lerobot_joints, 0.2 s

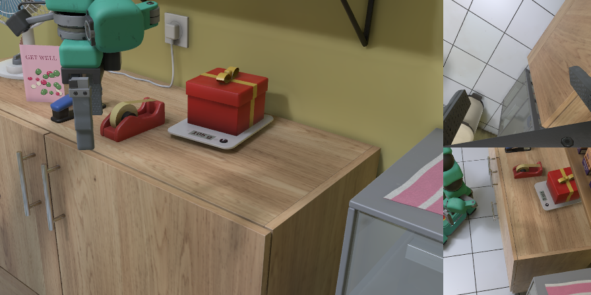R joints 13 14 3 11 -5 31 -18, 622 -192 1007, 0 0 -100, 0 100 0, 110. Torso joints 226. Camera 716 -894 1296, 11 90 -42, 99 -11 3
{"j1.pos": 12.9, "j2.pos": 13.9, "j3.pos": 3.4, "j4.pos": 11.5, "j5.pos": -5.0, "j6.pos": 30.8, "j7.pos": -17.6, "grip.pos": 100, "t1.pos": 226.5}

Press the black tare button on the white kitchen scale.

{"j1.pos": 12.9, "j2.pos": 13.9, "j3.pos": 3.4, "j4.pos": 11.5, "j5.pos": -5.0, "j6.pos": 30.8, "j7.pos": -17.6, "grip.pos": 91, "t1.pos": 226.5}
